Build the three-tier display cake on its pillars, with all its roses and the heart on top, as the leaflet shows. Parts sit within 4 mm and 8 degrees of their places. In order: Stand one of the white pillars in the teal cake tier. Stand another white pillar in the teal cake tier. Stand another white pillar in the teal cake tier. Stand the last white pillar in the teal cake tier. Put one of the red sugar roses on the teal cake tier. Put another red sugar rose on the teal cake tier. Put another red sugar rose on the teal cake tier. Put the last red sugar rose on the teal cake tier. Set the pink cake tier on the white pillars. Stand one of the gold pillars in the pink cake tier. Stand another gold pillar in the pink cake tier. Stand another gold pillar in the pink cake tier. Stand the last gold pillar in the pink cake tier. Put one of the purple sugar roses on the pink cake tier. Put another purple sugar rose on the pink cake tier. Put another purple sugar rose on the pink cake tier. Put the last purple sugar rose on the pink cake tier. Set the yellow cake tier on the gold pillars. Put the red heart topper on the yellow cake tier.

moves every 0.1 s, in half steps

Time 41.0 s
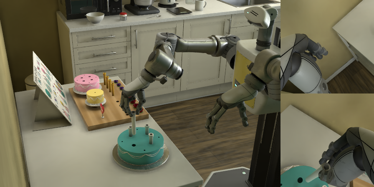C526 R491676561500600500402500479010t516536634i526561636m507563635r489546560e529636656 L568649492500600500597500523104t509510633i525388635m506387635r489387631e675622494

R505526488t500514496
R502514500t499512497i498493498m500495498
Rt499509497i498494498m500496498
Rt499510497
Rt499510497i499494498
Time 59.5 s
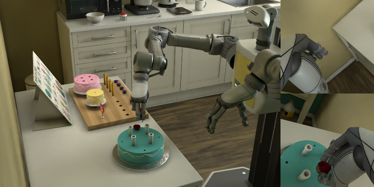C526 R500690576500600501482501402021t515530634i526568635m507568635r489546560e522639691 L568648492500600500597500523104t509510633i525388635m506387635r489387631e675622494

R509508402498490502500t498510497
R509516404498490502500t498510497
R509524410498490502500t498511497i499493498
R507534426498490502500t498511497
R505538448498490502500t498511497
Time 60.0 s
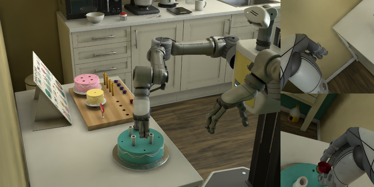C526 R503697552500600501492501400021t515530634i526567635m507568635r489546560e525645665 L568649492500600500597500523104t509510633i525388635m506387635r489387631e675622494

R502534474498492502500t498511497
R501526492498496502500t498511497
R500514502t498511497
Rt498511497
Rt497510497
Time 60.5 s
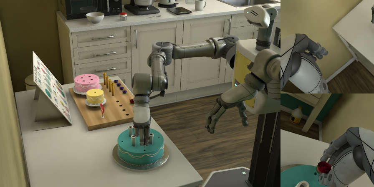C526 R503702550500600500495500400021t515530634i526567635m507568635r489546560e526650660 L568648493500600500597500523104t509510633i525388635m506387635r489387631e675622494

Rt497510497
Rt497510498
R502496502500498500500t497511498
R500502502t497512497i499492498m500496499e503498488
R500514502t497512497
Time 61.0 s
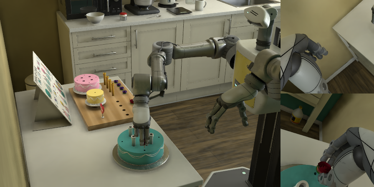C526 R502703550500600500496500400021t515530634i526567635m507568635r489546560e526649660 L568648492500600500597500523104t509510633i525388635m506387635r489387631e675622494

R500522502t497512497i499491498
R502524502t497512497
R502522502t497512497
R504522502t497512497i498492497
R502516502t497512497
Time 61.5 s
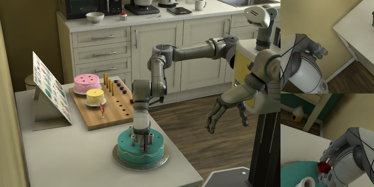C526 R502710550500600500496500400021t515530634i526566636m507567635r489546560e526653660 L568648492500600500597500523104t509510633i525388635m506387635r489387631e675622494

R502506502t497512497
Rt497512497
Rt497512497
Rt497512497
Rt497512497
Rt497512497
Rt497512497
Rt497512497
Rt496512497
Rt496512497
Rt496512496
Rt497509497i499494498m500498499
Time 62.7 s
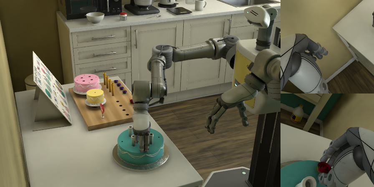C526 R502710550500600500496500400020t515530634i526566635m507567635r489546560e526654660 L568648492500600500597500523104t509510633i525388635m506387635r489387631e675622494

Rt499503500i500498500m500499500
Rt500500501i500501500m500501500
R502500502t500499500
Ri500501500m500501500
Rt500499500i500501500m500501500
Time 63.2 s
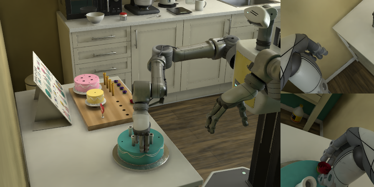C526 R502710550500600500496500400024t515528634i526567636m507568635r489546560e526654660 L568648492500600500597500523104t509510633i525388635m506387635r489387631e675622494

Rt500498500i500503500m500503500
Rt499494500i500509500m500508500r500499503
R504494504t499492500i500512500m500510500r500498506
R504480504t499495500i500509500m500508500r500498508
R502462504t500499500r500499506
